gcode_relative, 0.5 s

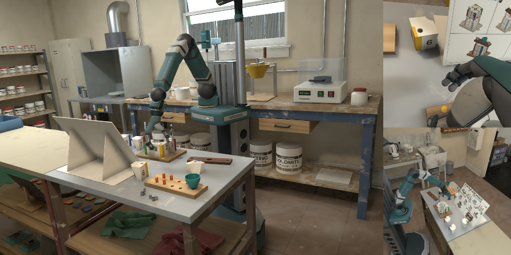R 537 226 918, -29 37 -88, 86 -30 -41, 55, tips 15 13 124, 24 83 125, 6 84 125. Base. Camera 1182 1421 1346, -55 -79 -26, -81 59 -8

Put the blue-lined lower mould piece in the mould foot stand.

G91 G1 X-14.3 Y95.3 Z-3.4 A1.2 B13.0 C-35.8 S50.1
M100 (thumb) 0.0 3.4 0.0
M100 (index) 0.0 -1.2 0.0
M100 (middle) 0.0 -2.8 0.1
